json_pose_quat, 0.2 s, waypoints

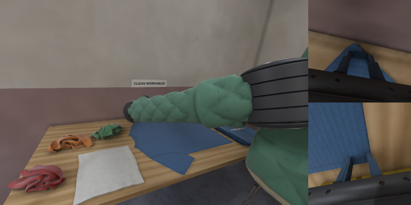R 967 -317 15, 0 0 -100, 100 0 0, 35. L 1094 181 20, 42 0 -91, 0 -100 0, 39. Base. Camera -65 594 531, 87 -41 -28, -40 -91 7
{"right": {"position": [0.967, -0.317, 0.015], "rotation": [0.002, -0.708, -0.706, 0.000], "gripper": 0.035}, "left": {"position": [1.094, 0.181, 0.020], "rotation": [0.000, 0.976, -0.001, 0.217], "gripper": 0.039}, "base": [0.000, 0.000, 0.000]}

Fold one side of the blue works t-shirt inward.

{"right": {"position": [0.967, -0.317, 0.013]}, "left": {"position": [1.096, 0.181, 0.017]}}
